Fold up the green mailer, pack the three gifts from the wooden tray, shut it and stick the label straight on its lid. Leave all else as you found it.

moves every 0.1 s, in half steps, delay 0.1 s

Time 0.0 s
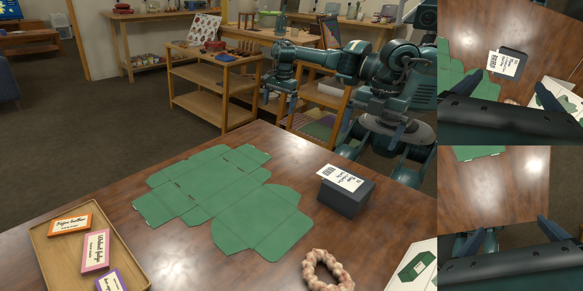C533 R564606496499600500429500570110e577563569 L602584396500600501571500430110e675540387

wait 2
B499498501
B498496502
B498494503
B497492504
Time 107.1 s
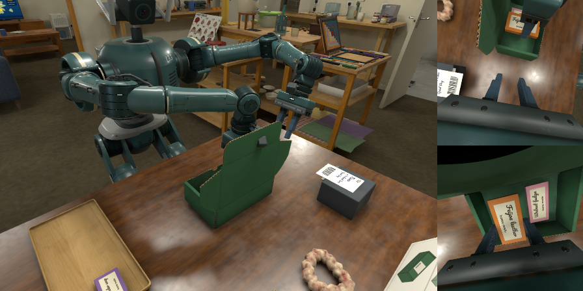C533 R520612403500600501424500435054e446553388 L552599427468591472435500576034e553549515

hold
hold
R500514500
R502528502
R502546504
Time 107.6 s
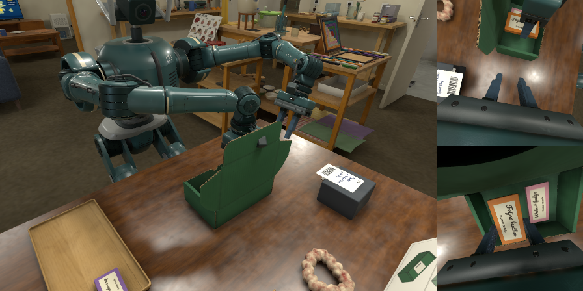C533 R520613403500600501423500436054e446553387 L552599427468591472435500576034e553549515

R502556504
R502560504
R502552504
R502544504
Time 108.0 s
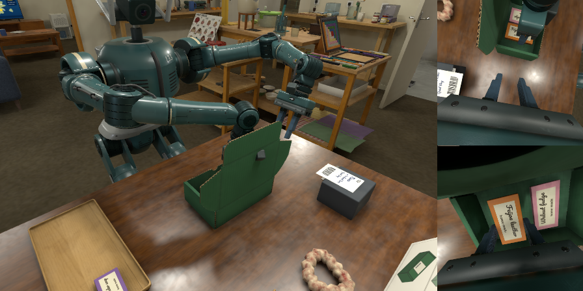C533 R521624403500600501423500436054e448559388 L552599427468591472435500576034e553549515

R500534502
R500524500
R500516500500498500513
hold
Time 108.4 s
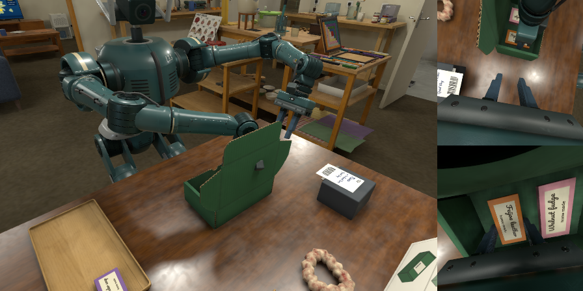C533 R521632404500600501423500436054e448563388 L552599427468591472435500576034e553549515

R500504500500500500500
R500500500
hold
hold
R500478500
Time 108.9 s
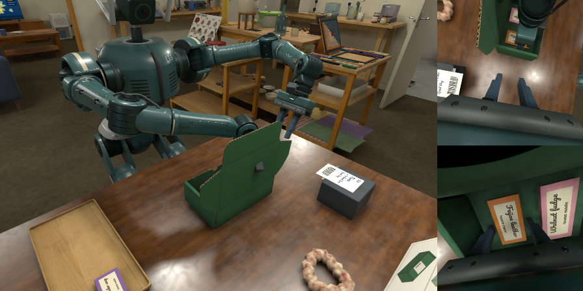C533 R521633404500600500424500435067e449564388 L552599427468591472435500576034e553549515

R500454500
R500426500
R500410498
R487410489e479446491
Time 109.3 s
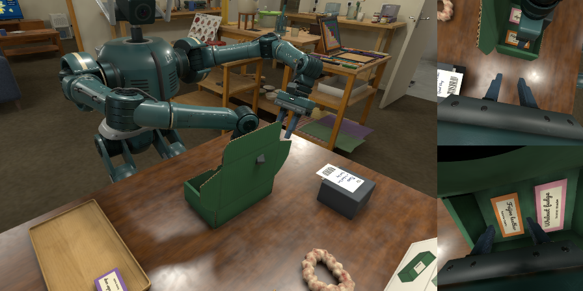C533 R521624404500600500424500435067e448559388 L552599427468591472435500576034e553549515

R469424478
R442444461
R421464446
R406474437
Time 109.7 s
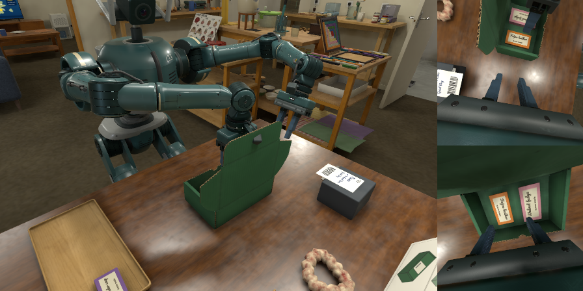C533 R514608399500600500424500435067e441550383 L552599427468591472435500576034e553549515

R402478433
R402484431
R402490429e400492467
R404498427
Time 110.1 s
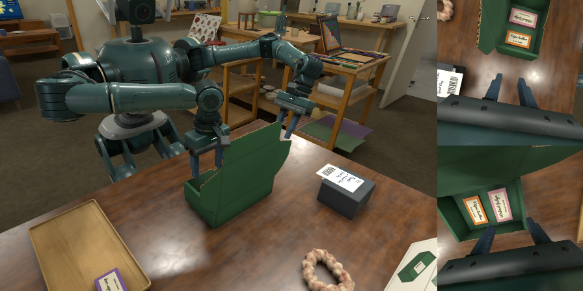C533 R497603387500600500424500435067e420547372 L552599427468591472435500576034e553549515

R406502425
R413506421
R425506414
R445506403
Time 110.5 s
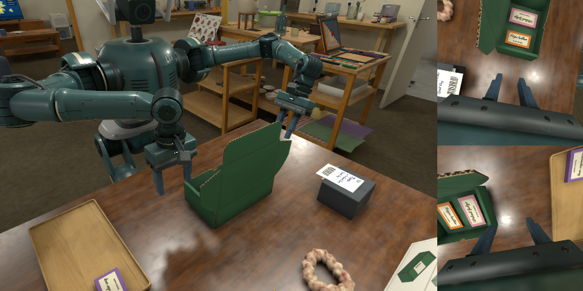C533 R475603369500600500424500435067e399549367 L552599427468591472435500576034e553549515

R462504394
R464506394500502500500
R452510396500502500503e484506499
R435516405500504500500
